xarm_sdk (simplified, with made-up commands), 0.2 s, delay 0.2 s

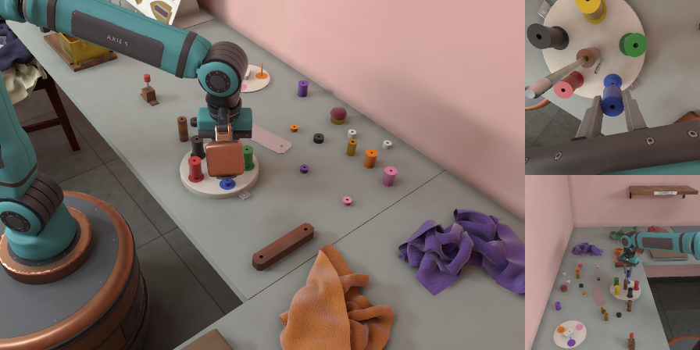R 448 -393 99, 0 0 -100, 83 -55 0, 28. Base. Camera 28 -1089 817, 44 58 -69, 82 -58 3
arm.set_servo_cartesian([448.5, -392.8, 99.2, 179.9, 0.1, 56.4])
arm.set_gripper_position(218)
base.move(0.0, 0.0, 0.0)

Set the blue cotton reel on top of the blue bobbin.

arm.set_servo_cartesian([448.4, -392.7, 83.1, 179.9, 0.1, 56.4])
arm.set_gripper_position(0)
base.move(0.0, -0.1, 0.0)
